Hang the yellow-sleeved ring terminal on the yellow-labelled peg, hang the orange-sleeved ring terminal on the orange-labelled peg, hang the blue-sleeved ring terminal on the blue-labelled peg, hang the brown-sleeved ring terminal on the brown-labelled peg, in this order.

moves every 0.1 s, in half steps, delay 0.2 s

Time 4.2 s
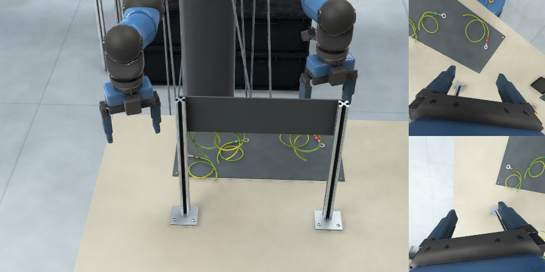C542 R456748529500600500595500530094e459714605 L564748553500600500595500531094e563712630

hold
R503498501498500501500 L504500505
R507496502492500500492 L510500512498500501500
R516492505484498501500 L524498522496500499500
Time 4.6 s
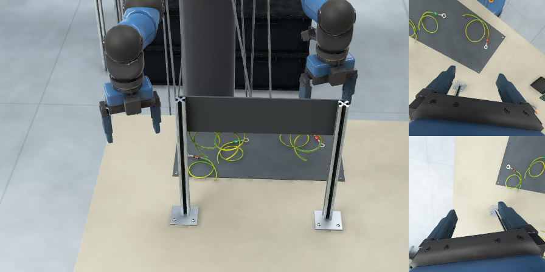C542 R456748529500600500595500530094e459714605 L564748553500600500595500531094e563712630

R525488507473498502489 L538498534
R535480510461498504500 L551500549495500497500
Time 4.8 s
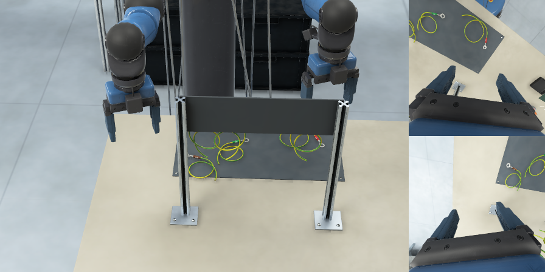C542 R457748529499600497595501530086e459715607 L565748554500600499595500531094e563712631

R544476513451498505489 L566500563493500498500
R550472513445498507500 L573500571
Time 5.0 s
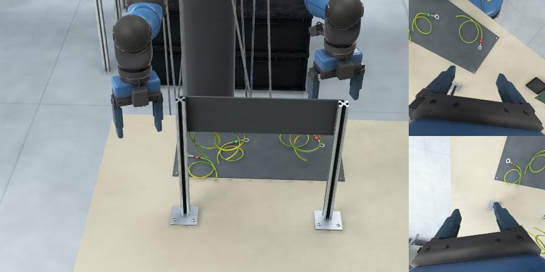C542 R460747530499599488595505531075e460716612 L569748558500600498595500530094e564713635

R551468515444498507489 L573500571499500498500
R551466515443496505500 L566500563499500496500
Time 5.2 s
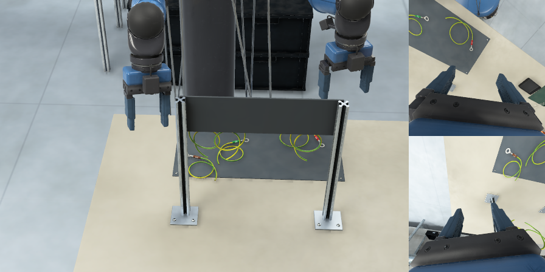C542 R466743531496593465594515529064e460717623 L578748567501600495595501530094e565715642

R550466513443496505489 L554500550
R552466511441496506500 L537500537499500498500
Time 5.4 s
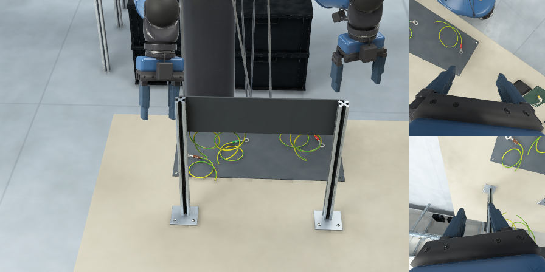C542 R472739533494583445594524526053e459717636 L586748575501600494595500530094e566716649

R551466509440496504491 L522500522
R549468501443496505500 L512500511
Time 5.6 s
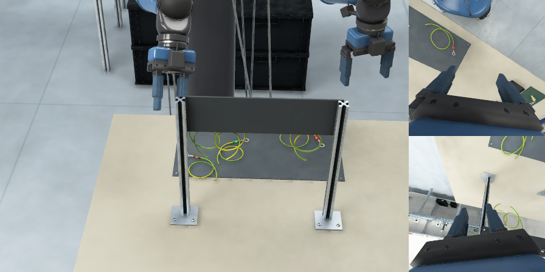C542 R477736535493569428593531521042e454716647 L592748580502600493595500530094e566717653

R548470491443496505496 L505500503
R541478477451496505500
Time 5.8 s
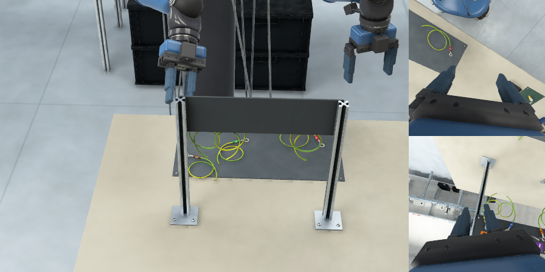C542 R483732536493552415592537515033e447713653 L594748582502600493595500530094e565717655

R530486463463496503500
R515494462475498501500
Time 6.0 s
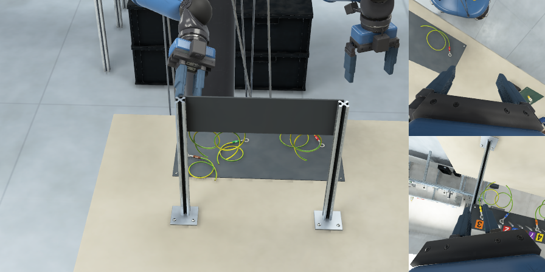C542 R488728535494532406591541508029e442713653 L594748582503600493595500530094e565717656

R504500472488500502500
R501502483
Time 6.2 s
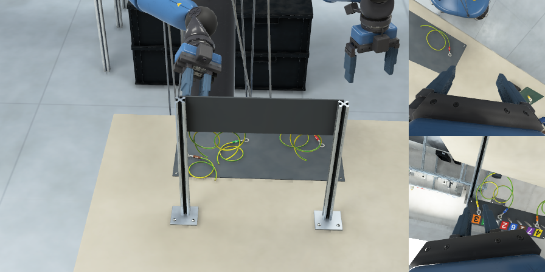C542 R491727530495521402590543504029e443713650 L594748582503600494595500530094e565717656

hold
hold
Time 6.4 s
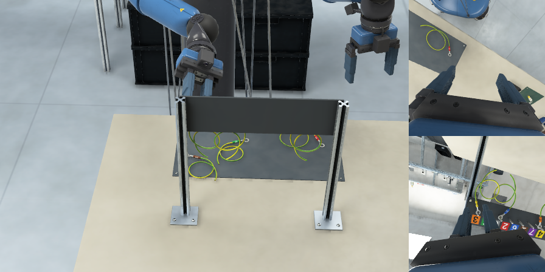C542 R491727527495517402590543503029e445714648 L594748582503600494595499530094e565717656

R499498498500498500485
R498500488
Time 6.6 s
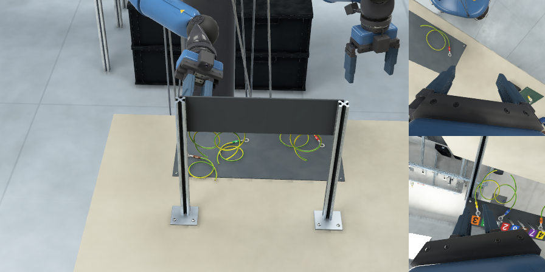C542 R491728527495517402590543503029e446714648 L594748582503600494595499530094e565717656

R499500475
R499502465499502498500
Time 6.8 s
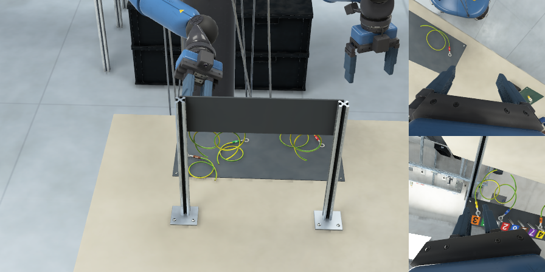C542 R491728526495517402590543504029e446714648 L594748582503600494595499530094e565717656

R498504461
R497504465
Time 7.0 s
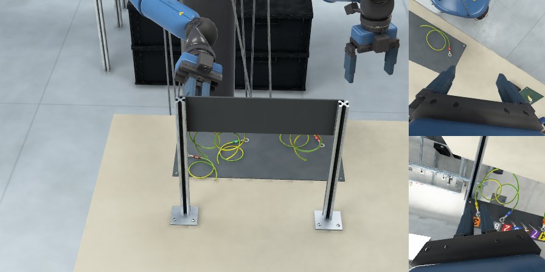C542 R491728523495517402590543503014e447715647 L594748582503600494595499530094e565717656

R498504473
R498502488
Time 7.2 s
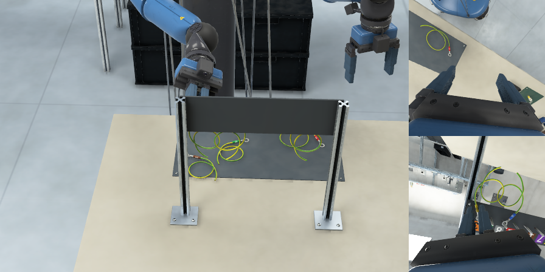C542 R491728520495517402590542503014e450716644 L594748582503600494595499530094e565717656

hold
hold
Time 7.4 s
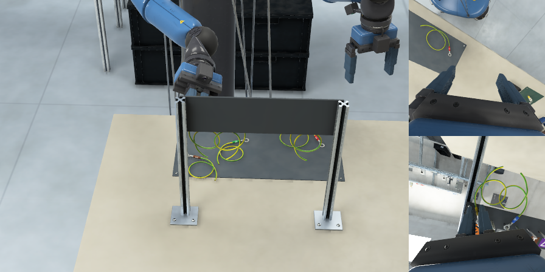C542 R491729516495517402590543503014e452716642 L594748582503600494595499530094e565717656

R500498500500500500486
hold
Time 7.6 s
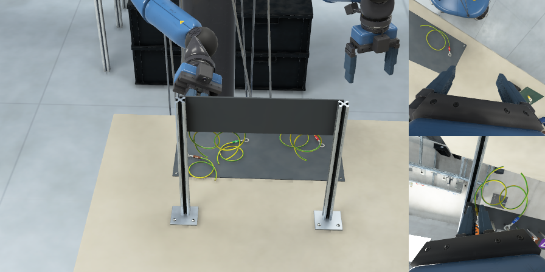C542 R491729516495517402590543503014e452716642 L594748582503600494595499530094e565717656

hold
hold
hold
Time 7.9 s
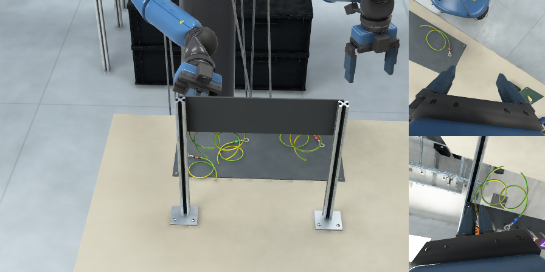C542 R491729516495517402590543503014e452716642 L594748582503600494595499530094e565717656

hold
hold
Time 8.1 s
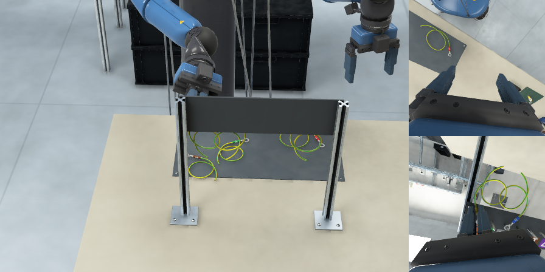C542 R491729516495517402590543503005e452716642 L594748582503600494595499530094e565717656

hold
hold
hold
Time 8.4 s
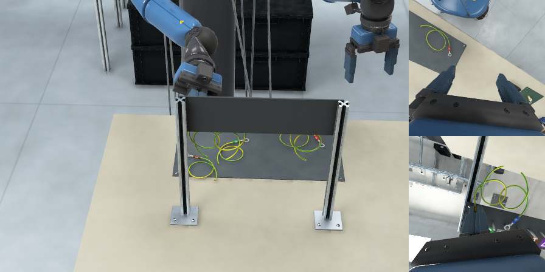C542 R491728516495517402590543503005e452716642 L594748582503600494595499530094e565717656

R501498510
R500496521
R504492532
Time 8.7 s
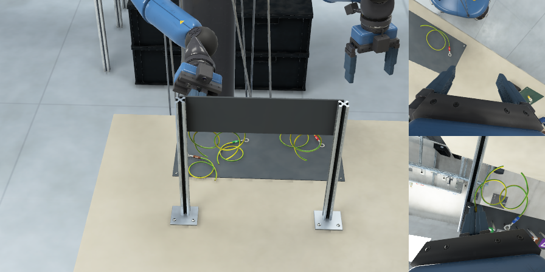C542 R491728516495517402590543503005e452716642 L594748582503600494595499530094e565717656

R511490541
R530492537
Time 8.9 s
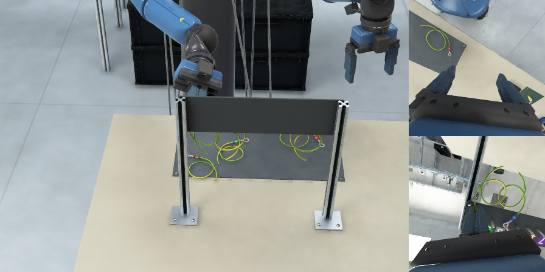C542 R491728518495517402590543503005e451716643 L594748582503600494595499530094e565717656

R553494527
R578496513
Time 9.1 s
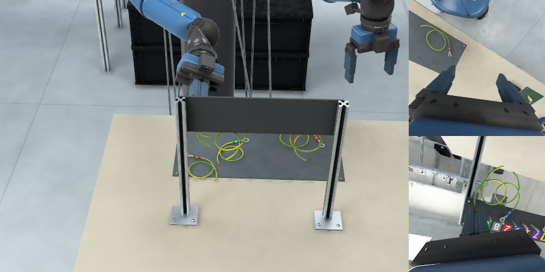C542 R492727523495517402590543503005e448715645 L594748582503600494595499530094e565717656

R597500501
R609502493501500497500
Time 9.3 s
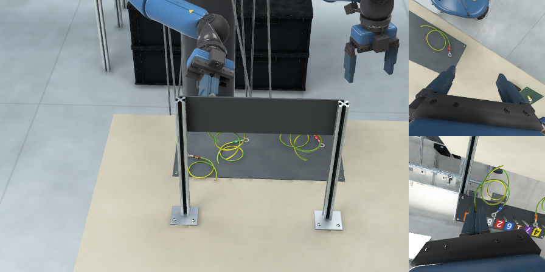C542 R500726527495517402590543502005e447715643 L594748582503600494595499530094e565717656

R613500492
R611500494
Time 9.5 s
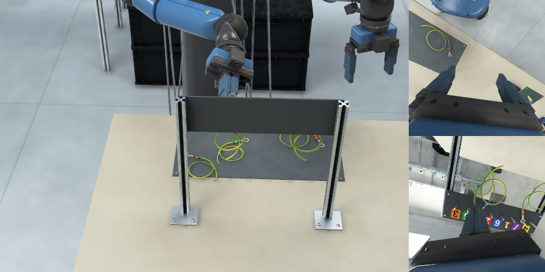C542 R511726526494517402591542502005e451717637 L594748582503600494595499530094e565717656

R609500493
R604500490499498498500
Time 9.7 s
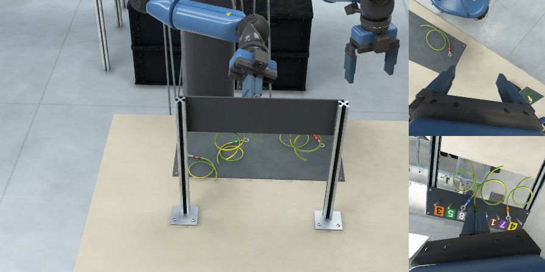C542 R524726525494517402591541502005e459717630 L594748582503600494595499530094e565717656

R597500488
R579502484501500497500
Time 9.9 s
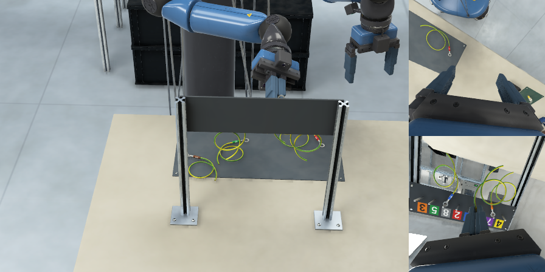C542 R533726525494517402591542502005e468717625 L594748582503600494595499530094e565717656

R559504479
R533504479
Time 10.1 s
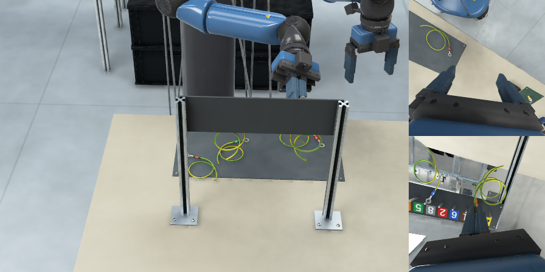C542 R546727523495517402591541502005e477715620 L594748582503600494595499530094e565717656

R511502482
R501500489
